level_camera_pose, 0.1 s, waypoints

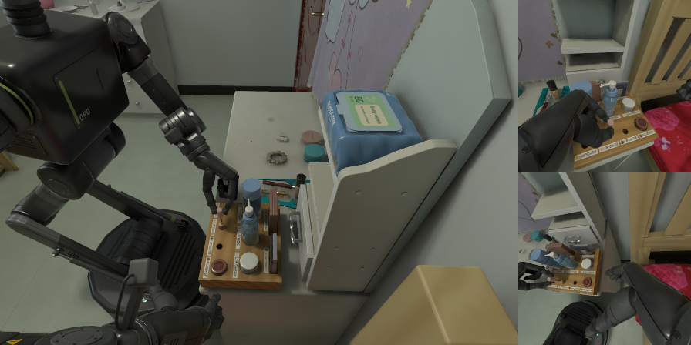R -127 475 188, -27 62 74, 87 49 -10, 96, tips 15 -12 123, 21 106 124, 4 106 125, -13 107 122, -28 104 102. L -90 528 406, -1 77 -64, -100 0 2, 3, tips 15 -32 125, 16 -56 126, 6 -44 69, -10 -41 61, -21 -39 56. Base. Camera 639, 0 71 71, 100 0 0
R468619297473562574587549490096t500500500i500500500m500500500r500500500l500500500 L478632351499577436400500502003t500500500i500500500m500500500r500500500l500500500 B500500500

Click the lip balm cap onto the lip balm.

L478632351499577436400501503000t501495499i501505499r500501500l501500500
